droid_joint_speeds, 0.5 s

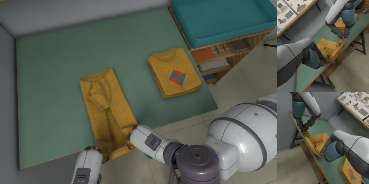R joints 53 25 -80 125 6 -88 64, 473 115 134, 13 -1 -99, 92 37 12, 0, tips 19 48 154, 25 65 155, 6 62 154. L joints -1 51 -6 131 41 -57 5, 485 274 134, 13 -1 -99, -86 49 -12, 0, tips 15 -51 153, 27 -65 155, 6 -63 155. Torso joints 553. Base. Camera 435 161 721, 32 -20 -93, -49 -87 2

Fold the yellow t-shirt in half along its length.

[0.12, 0.02, 0.14, -0.21, 0.26, 0.18, -0.13, 1.00, 0.000, 0.000, 0.000, 0.000, 0.000, 0.000, 0.000, 0.000, 0.000, 0.49, -0.11, -0.24, -0.26, 0.09, -0.19, -0.07, 1.00, 0.000, 0.000, 0.000, 0.000, 0.000, 0.000, 0.000, 0.000, 0.000, 0.000, 0.000, 0.000, 0.000]
